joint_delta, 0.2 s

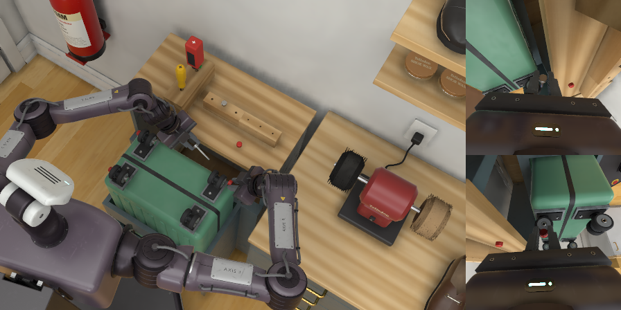R joints 72 88 -89 106 -52 25 36, 432 -323 863, 18 58 -80, -96 26 -2, 17. L joints 74 4 -78 70 -66 -9 21, 521 -164 879, 8 -48 -87, 79 -50 35, 16. Torso joints 690. Base. Camera -173 -445 2448, 40 9 -91, 28 -96 3

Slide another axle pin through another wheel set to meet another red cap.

R492497496492509510505483 L434503541470471551598484 B500500500
